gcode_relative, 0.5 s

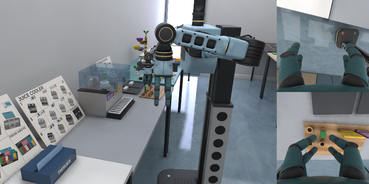R 323 -521 98, 0 0 -100, -20 -98 0, 30, tips 19 -23 131, 19 23 131, -19 23 131, -19 -23 131. L 235 527 378, 0 0 -100, 0 -100 0, 112, tips 19 66 131, 19 -66 131, -19 -66 131, -19 66 131. Base. Camera 259 1354 677, 7 -94 -33, -100 -8 2

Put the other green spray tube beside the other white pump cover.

T1 G91 G1 X0.1 Y0.9 Z-31.7 A0.0 B0.0 C0.0 S30.1
